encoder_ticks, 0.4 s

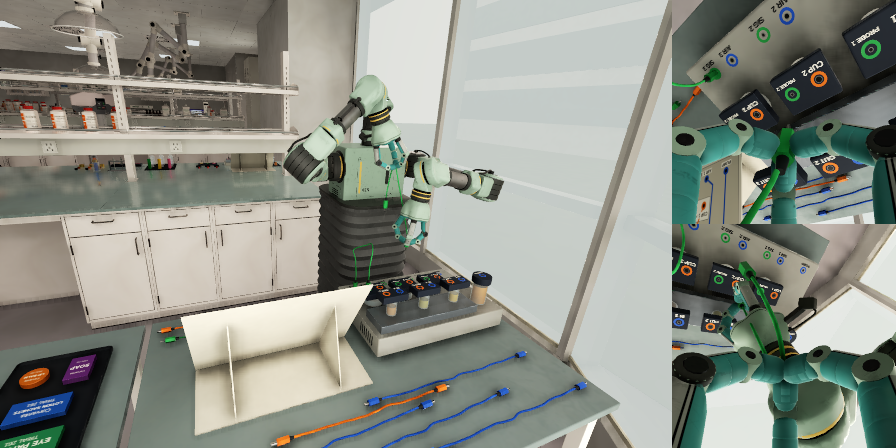R joints 99 29 -44 114 -114 135 144, 365 -75 493, 4 42 -91, 10 90 42, 0, tips 0 -7 134, 6 3 133, -5 4 134. L joints 86 13 -77 105 -127 113 140, 424 -47 254, -3 -18 -98, 8 98 -18, 8, tips 0 13 132, 10 -6 131, -9 -5 132. Torso joints 420. Base. Camera 1248 -634 658, -87 36 -33, 37 93 4
3172,2376,1552,3345,756,3582,3685,0,0,-7,134,6,3,133,-5,4,134,3027,2191,1175,3239,608,3339,3637,8,0,13,132,10,-6,131,-9,-5,132,420,0,0,2048

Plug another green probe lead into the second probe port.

3005,2495,1569,3473,721,3528,3658,17,0,12,118,-15,-9,111,17,-9,110,2946,2156,1105,3178,535,3271,3636,0,0,-2,119,-9,3,117,11,6,114,419,0,0,2048
